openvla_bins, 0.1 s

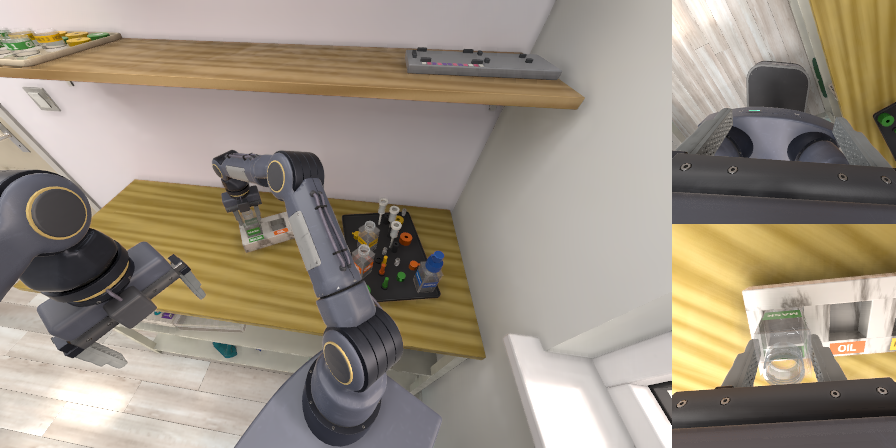R -303 -17 861, 0 67 74, 93 -28 25, 52. L -257 143 359, 0 68 74, 59 -59 55, 110. Base. Head -54 47. Camera 730, 0 -68 -74

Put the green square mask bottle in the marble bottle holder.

128 128 128 128 128 128 150 128 128 128 128 128 128 255 128 128 128 128 128
